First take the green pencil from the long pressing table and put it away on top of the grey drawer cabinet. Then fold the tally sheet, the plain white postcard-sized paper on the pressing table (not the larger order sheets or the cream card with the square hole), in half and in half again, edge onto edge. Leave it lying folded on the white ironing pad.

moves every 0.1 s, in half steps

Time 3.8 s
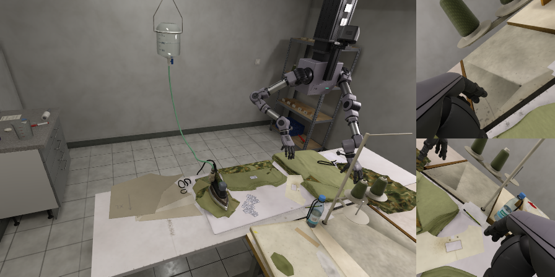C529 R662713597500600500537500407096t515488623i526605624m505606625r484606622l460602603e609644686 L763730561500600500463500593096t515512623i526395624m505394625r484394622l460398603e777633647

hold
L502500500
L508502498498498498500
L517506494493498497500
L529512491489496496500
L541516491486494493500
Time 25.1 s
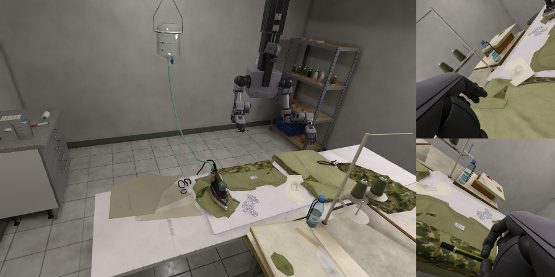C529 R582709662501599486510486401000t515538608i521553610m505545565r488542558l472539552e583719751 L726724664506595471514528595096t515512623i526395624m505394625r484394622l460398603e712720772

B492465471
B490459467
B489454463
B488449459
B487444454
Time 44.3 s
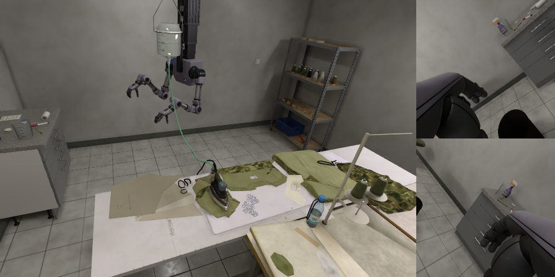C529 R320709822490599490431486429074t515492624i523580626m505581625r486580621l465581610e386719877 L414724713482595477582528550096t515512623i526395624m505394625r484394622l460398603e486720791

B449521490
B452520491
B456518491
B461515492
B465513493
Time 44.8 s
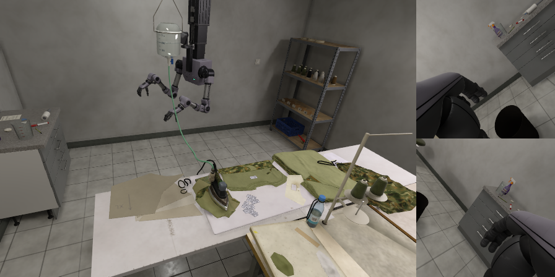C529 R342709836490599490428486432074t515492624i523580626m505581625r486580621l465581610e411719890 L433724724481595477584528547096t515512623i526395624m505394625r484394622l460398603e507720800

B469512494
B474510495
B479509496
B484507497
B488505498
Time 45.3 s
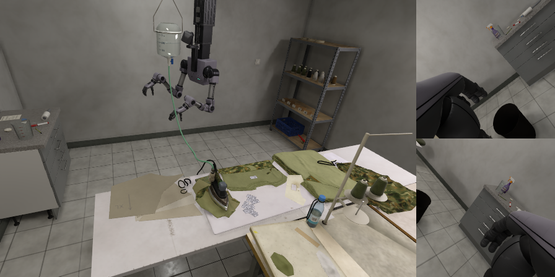C529 R354709843490599490427486433074t515492624i523580626m505581625r486580621l465581610e424719896 L442724730480595477584528546096t515512623i526395624m505394625r484394622l460398603e519720805

B493502499
B498501500
B501504503
B502510507
B502518512
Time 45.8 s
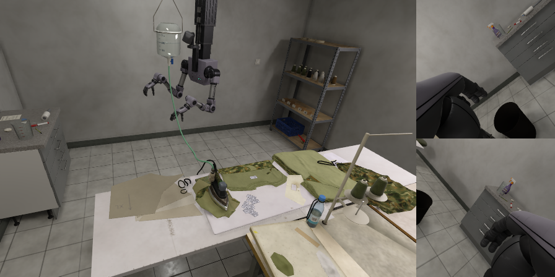C529 R355709841490599490428486432074t515492624i523580626m505581625r486580621l465581610e426719895 L445724729480595477584528547096t515512623i526395624m505394625r484394622l460398603e522720804

B503524517
B504531521
B505537526
B505542529
B505547534
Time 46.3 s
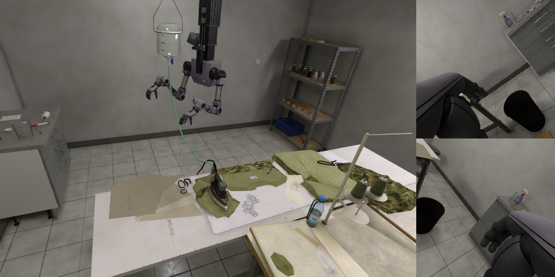C529 R371709813491599489435486426074t515492624i523580626m505581625r486580621l465581610e435719876 L470724709483595476579528554096t515512623i526395624m505394625r484394622l460398603e538720794

B506552537
B507556539
B507561543
B507565546
B507568548
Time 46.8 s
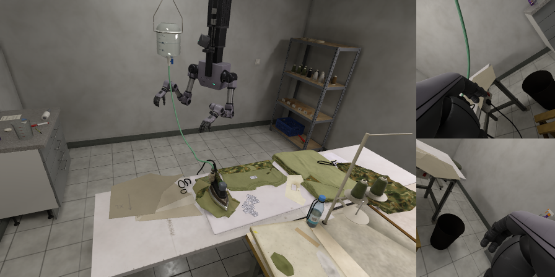C529 R402709770493599488447486417074t515492624i523580626m505581625r486580621l465581610e455719843 L516724683487595473570528566096t515512623i526395624m505394625r484394622l460398603e569720777

B507570549
B507573551
B508574552
B508576553
B508577555
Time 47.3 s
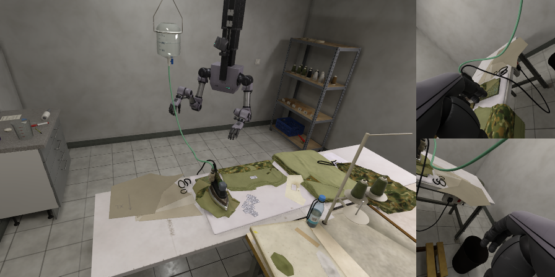C529 R448709725495599487463486408074t515492624i523580626m505581625r486580621l465581610e486719807 L577724661492595471556528578096t515512623i526395624m505394625r484394622l460398603e611720764

B507575553
B507575553
B508575553
B508574552
B507571550
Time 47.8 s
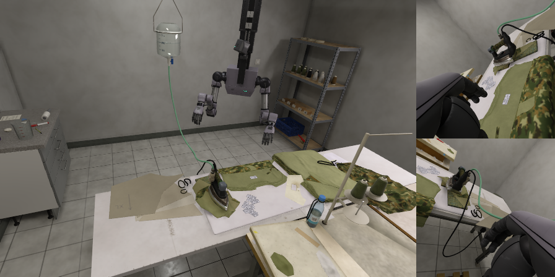C529 R497709692497599486480486403074t515492624i523580626m505581625r486580621l465581610e525719777 L635724651497595470542528586096t515512623i526395624m505394625r484394622l460398603e655720758

B507568548
B507565546
B507561543
B506556540
B506550536
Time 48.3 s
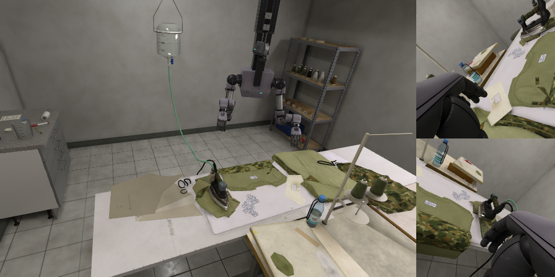C529 R552709669500599486497486401074t515492624i523580626m505581625r486580621l465581610e561719758 L695723652502595470527528592096t515512623i526395624m505394625r484394622l460398603e693720760

B506546532
B505541528
B504534524
B504528520
B503522516
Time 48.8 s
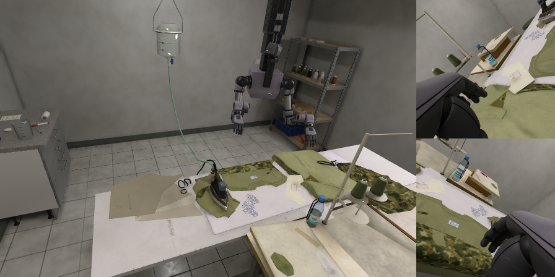C529 R582709660501599486506486401074t515492624i523580626m505581625r486580621l465581610e585719749 L726724657505595471518528594096t515512623i526395624m505394625r484394622l460398603e716720764

B502516511
B501510507
B502504503
B506501503
B514502506
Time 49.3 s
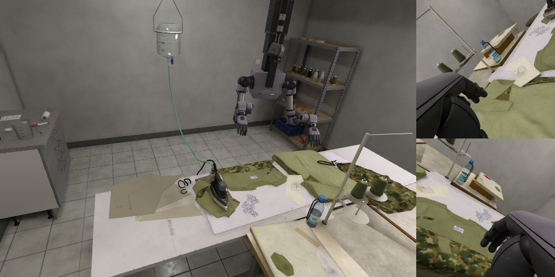C529 R588709657501599486508486401074t515492624i523580626m505581625r486580621l465581610e591719747 L732724657506595471516528595096t515512623i526395624m505394625r484394622l460398603e721720765

B524505510
B533507513
B541509517
B549511520
B554512523
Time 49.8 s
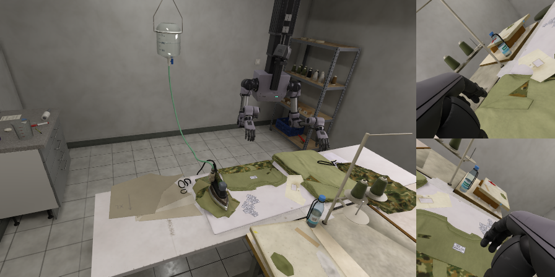C529 R602709634502599486514486402074t515492624i523580626m505581625r486580621l465581610e598719726 L746724642507595471511528595096t515512623i526395624m505394625r484394622l460398603e728720751

B559513525
B565515527
B569516528
B570516529
B571516530
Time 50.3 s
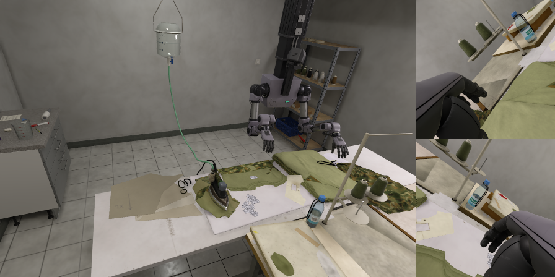C529 R630709597504599486523486404074t515492624i523580626m505581625r486580621l465581610e616719689 L772723619510595472501528596096t515512623i526395624m505394625r484394622l460398603e742720726

B570516529
B570516529
B566515528
B564515527
B559513525
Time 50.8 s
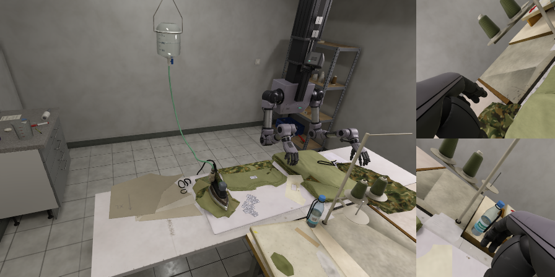C529 R660709562505599487533486407074t515492624i523580626m505581625r486580621l465581610e638719652 L800724599513595473491528596096t515512623i526395624m505394625r484394622l460398603e759720702

B553512522
B546510519
B538508516
B529506512
B521504509
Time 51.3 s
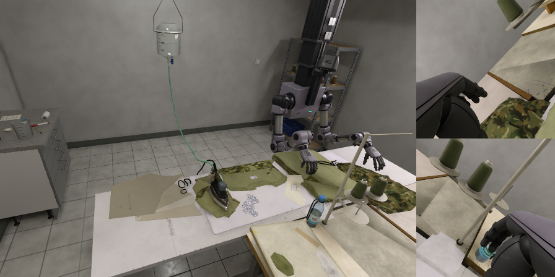C529 R681709543506599487539486409074t515492624i523580626m505581625r486580621l465581610e654719630 L817723588515595474486528595096t515512623i526395624m505394625r484394622l460398603e772720688

B512502505
hold
hold
hold
hold
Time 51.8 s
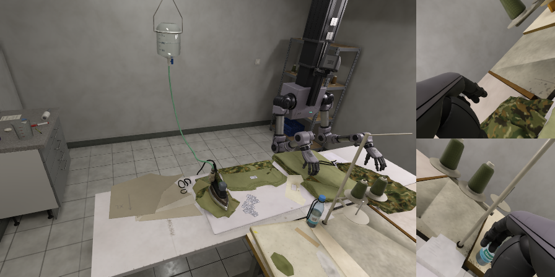C529 R682709542506599487539486409074t515492624i523580626m505581625r486580621l465581610e656719627 L819724587515595474485528595096t515512623i526395624m505394625r484394622l460398603e774720686

hold
hold
hold
R517540486509500502500
R534582470517502504500
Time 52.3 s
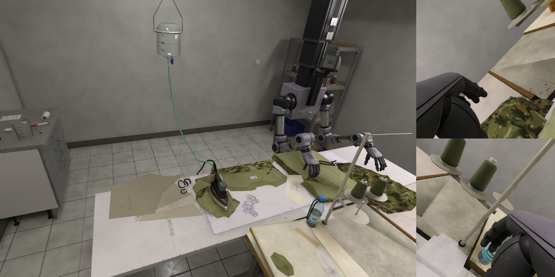C529 R684714540505600491539490408074t515492624i523580626m505581625r486580621l465581610e657719627 L818724587515595474485528595096t515512623i526395624m505394625r484394622l460398603e774720686

R545604461522502505500
R543600464522502505500
R541600464520502506500
R543604462522502505500
R543600464522502505500
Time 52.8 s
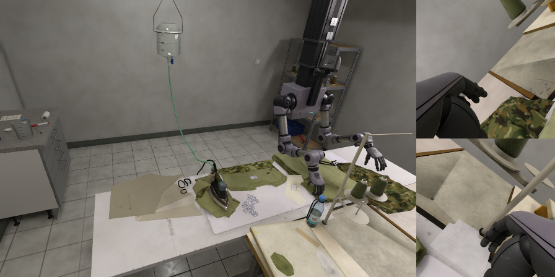C529 R695741531500599512538511408074t515492624i523580626m505581625r486580621l465581610e666716622 L819724587515595474485528595096t515512623i526395624m505394625r484394622l460398603e773720686

R539592465522502505500
R533584466515502505500
R526570470507502503500
R518562471
R514556472
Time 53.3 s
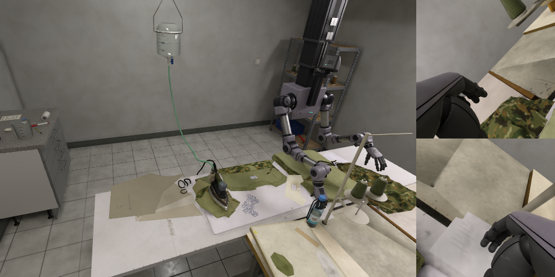C529 R702760524497598522536521409074t515492624i523580626m505581625r486580621l465581610e672710613 L819724587515595474485528595096t515512623i526395624m505394625r484394622l460398603e773720686

R508550480
R504544491
R500534498
R500524500500500500500
R500518500
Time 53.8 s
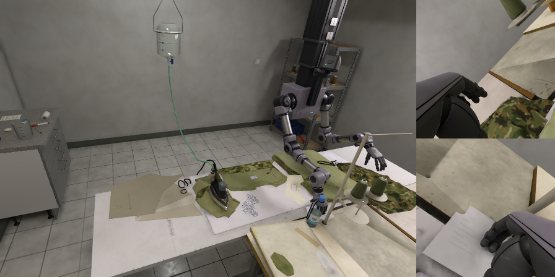C529 R703769521497598521536520409073t515492624i523580626m505579625r486580621l465581610e673708610 L819724587515595474485528595096t515512623i526395624m505394625r484394622l460398603e774720686

R498522502
R497520507502500502500
Ri500502500
hold
hold
Rt500508500
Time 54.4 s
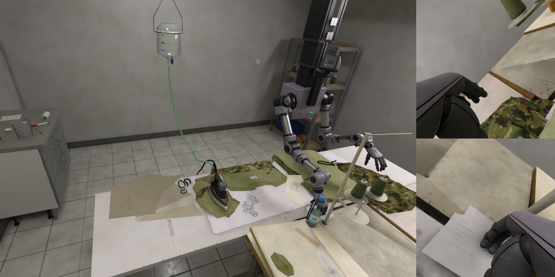C529 R703769520497598519536519409070t515492624i523577625m505576624r486579621l465581610e673708610 L819724587515595474485528595096t515512623i526395624m505394625r484394622l460398603e774720686

Rt499518501
Rt499533502
Rt499535499
Rt503538493
Rt505537489
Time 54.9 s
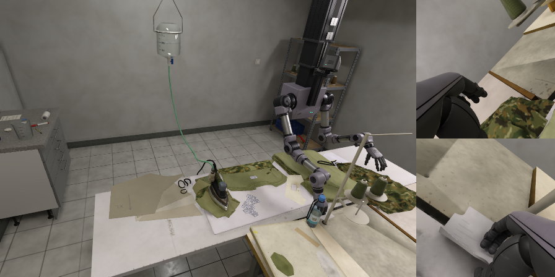C529 R703769520497598519536519409024t515538622i523577625m505576624r486579621l465581610e673708610 L819724587515595474485528595096t515512623i526395624m505394625r484394622l460398603e774720686

Rt507534485
Rt506527486
hold
hold
hold
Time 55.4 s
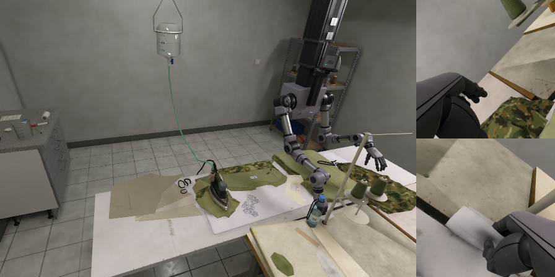C529 R703769520497598519536519409000t522569608i523578625m505576624r486579621l465581610e673708610 L819724587515595474485528595096t515512623i526395624m505394625r484394622l460398603e774720686

hold
R496506509
R496494509
R496484509504500501500
R495476507
R494472508500500500500
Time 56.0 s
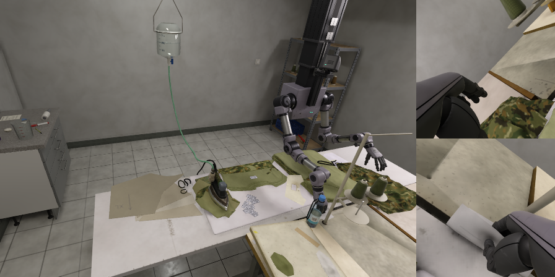C529 R703766522497598521536521409000t522570607i524580625m505581625r486580621l465581610e673709611 L819724587515595474485528595096t515512623i526395624m505394625r484394622l460398603e774720686

R489468513
R475462526498500498500
R465458537
R453460539498500498500
R448466534498498498500
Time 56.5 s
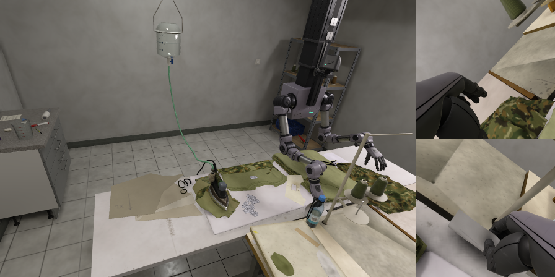C529 R696757529498598519536518409000t522570607i524580625m505581625r486581621l465581610e667714619 L819724587515595474485528595096t515512623i526395624m505394625r484394622l460398603e774720686

R446476526500492498500
R443486521500486498500
R438494516498478498500
R434498515498470498500
R423500515500466498500
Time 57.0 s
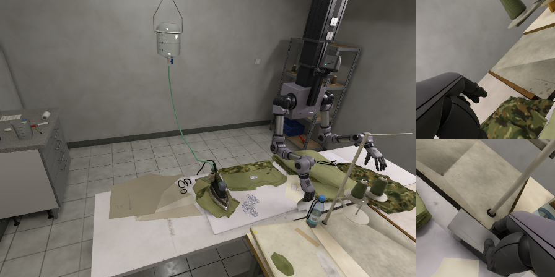C529 R682753534497599516547516413000t522570607i524580625m505581625r486581621l465581610e650718623 L819724587515595474485528595096t515512623i526395624m505394625r484394622l460398603e774720686

R413502515500466498500
R409502516500468498500
R412502518500470498500
R412502518499470496500
R411502516499468496500
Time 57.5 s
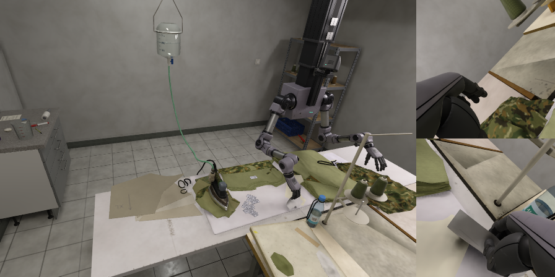C529 R658753538494599514573514433000t522570607i524580625m505581625r486581621l465581610e619712623 L819724587515595474485528595096t515512623i526395624m505394625r484394622l460398603e774720686

R411500516498468498500
R410502518498468498500
R410502518499468496500
R414502517499470496500
R433504511500474498500
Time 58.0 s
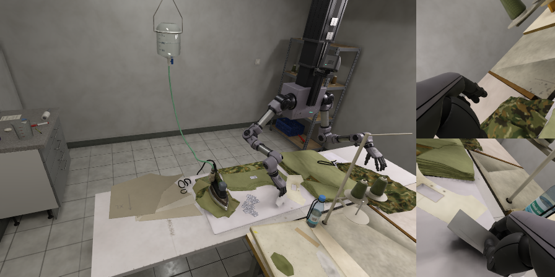C529 R635754542492599510589511457000t522570607i524580625m505581625r486581621l465581610e593695623 L819724587515595474485528595096t515512623i526395624m505394625r484394622l460398603e774720686

R453512509500480498500
R469526507500488498500
R477538507
R485546505
R495548503500500502500
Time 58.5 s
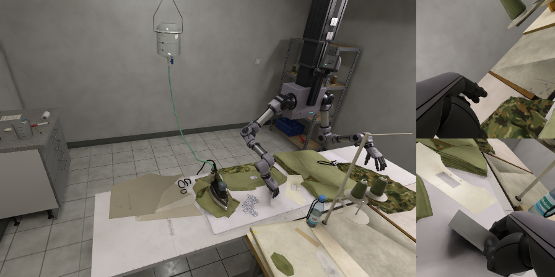C529 R626761544493599508593510466000t522570607i524580625m505581625r486581621l465581610e591693624 L819724587515595474485528595096t515512623i526395624m505394625r484394622l460398603e774720686

R500540500501500506500
R502528500502500508500
R500514500
hold
hold
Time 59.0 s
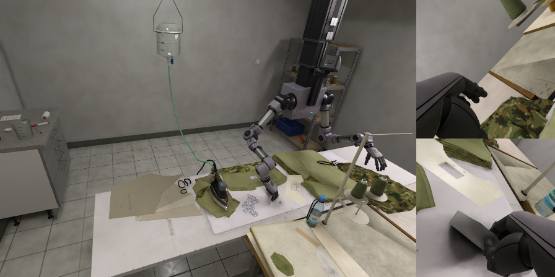C529 R626767544490599509593513466000t522570607i523580625m505580625r486581621l465581610e596698623 L819724587515595474485528595096t515512623i526395624m505394625r484394622l460398603e774720686

R498504500
Rt496484511
Rt493467517
Rt496469515
Rt499466510
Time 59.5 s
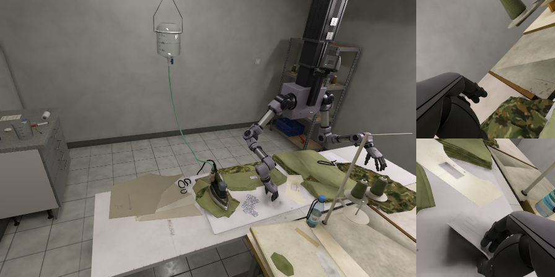C529 R626767544490599509593513466024t517541623i523580625m505580625r486581621l465581610e596698623 L819724587515595474485528595096t515512623i526395624m505394625r484394622l460398603e774720686

Rt500458505
Rt499458501
Rt498466498
Rt498476495
hold
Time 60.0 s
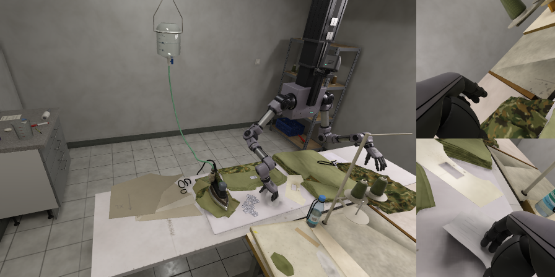C529 R626767544490599509593513466075t515490624i523580625m505580625r486581621l465581610e596698623 L819724587515595474485528595096t515512623i526395624m505394625r484394622l460398603e774720686

hold
R502494500
R506486499
R517488494502504502500
R526496490500508500500
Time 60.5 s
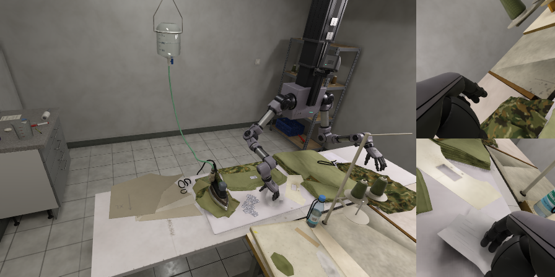C529 R628765544489599510592514464080t515485622i523580625m505581625r486581621l465581610e596698623 L819724587515595474485528595096t515512623i526395624m505394625r484394622l460398603e774720686

R523508493500506500500
R512516497
R502514500
hold
Rm500502501
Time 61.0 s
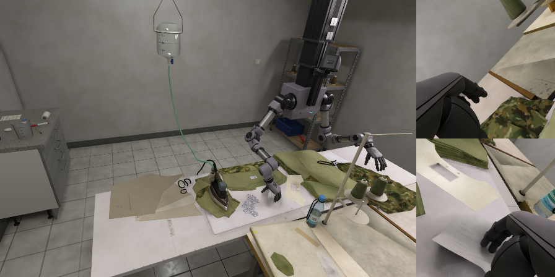C529 R631767543490599510592513463079t515485622i523580625m505579625r486581621l465581610e600701623 L819724587515595474485528595096t515512623i526395624m505394625r484394622l460398603e774720686

R498504500m500503501
Rm500502501
Rt500515502
Rt499525503
Rt499538503
Rt499536500
Rt503537494
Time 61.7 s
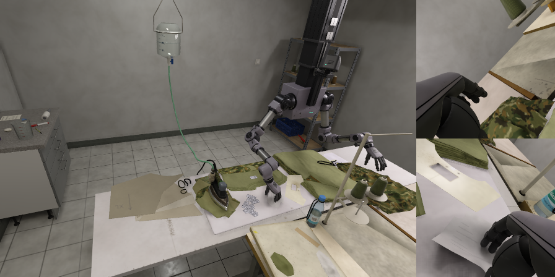C529 R631767543490599510592513463044t514521626i523579625m505579625r486581621l465581610e600701623 L819724587515595474485528595096t515512623i526395624m505394625r484394622l460398603e774720686

Rt505536489
Rt507533486
Rt505525488
hold
hold
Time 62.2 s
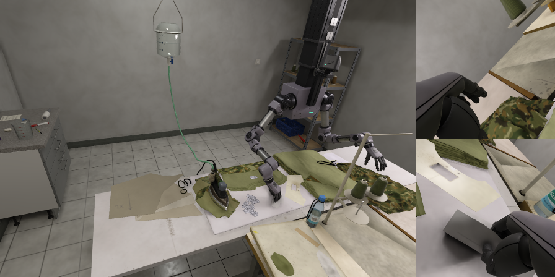C529 R631767543490599510592513463000t521565610i523579625m505579625r486581621l465581610e600701623 L819724587515595474485528595096t515512623i526395624m505394625r484394622l460398603e774720686

hold
hold
R502502500505500515500
R505498497512500528500
R509496496514502536500
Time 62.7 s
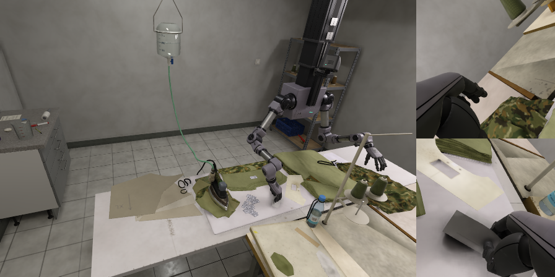C529 R631766542478597515590526464000t521567609i523579625m505579625r486581621l465581610e605703621 L819724587515595474485528595096t515512623i526395624m505394625r484394622l460398603e773720686

R509496496515502538500
R509496496515500538500i500502500
R509498496517500537500m500501500
R509498496515500538500
R509498496514500536500i500503501
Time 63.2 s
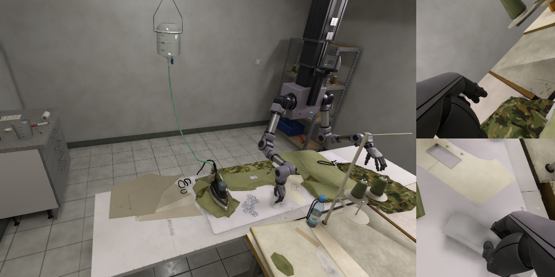C529 R633764541450583526577556469000t521567609i523579625m505579625r486580621l465581610e625710614 L819724587515595474485528595096t515512623i526395624m505394625r484394622l460398603e773720686

R506500499510500524500
hold
R497502503i500503500
Ri500503500
Ri500504499
Ri500503499
Ri500501500 Lt514491502i501494498m500497500
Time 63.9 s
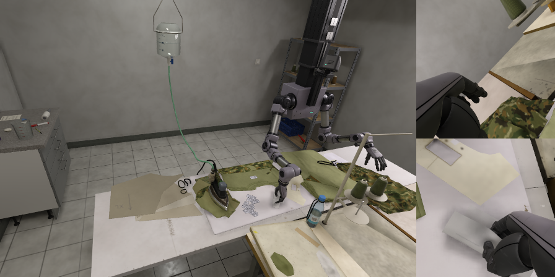C529 R634763541444578528572562470000t521567609i524581625m505580625r486581621l465581610e632711611 L819724587515595474485528595096t515512623i526395624m505394625r484394622l460398603e774720686

Lt545464498i502482491m500486497r499494498l500499499
Ri500500501 Lt560434481i503473483m500477494r498484493l499496497
Lt543413461i504469477m500465485r497469482l497488491
Lt503417453i502480483m500470483r497475485l496481484
Lt480444467m500481487r498479484l496482484
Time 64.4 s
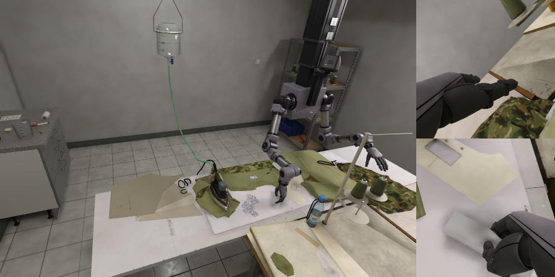C529 R634763541444578528572562470000t521567609i523580626m505579625r486581621l465581610e632711611 L819724587515595474485528595049t579424590i530362603m505358612r481366607l458389597e774720686

Li500497496m500489490r499489490l498489489
Lt489492497i500497496m500494494
Rt498492506 Lt494497499l499497496
Rt494471516
Rt496471513
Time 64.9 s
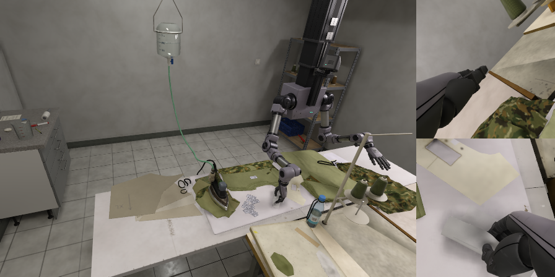C529 R634763541444578528572562470006t519559615i523580626m505579625r486581621l465581610e632711611 L819724587515595474485528595030t556396574i530357597m505347602r480355598l456379587e774720686

Rt499469510
Rt500459505
Rt500458502
Rt499462498
Rt498472494
